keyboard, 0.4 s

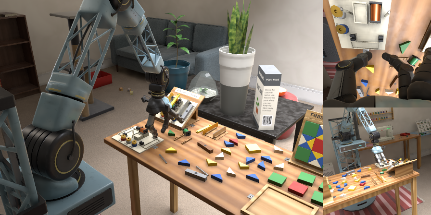R -27 686 1248, 0 100 1, 70 -1 72, 27, tips 0 -26 176, 30 124 157, 0 24 178, -30 125 157. Base. Camera 754, -1 41 91, 100 2 0

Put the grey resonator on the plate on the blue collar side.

> d50 f2 s92 i1 q3 l1
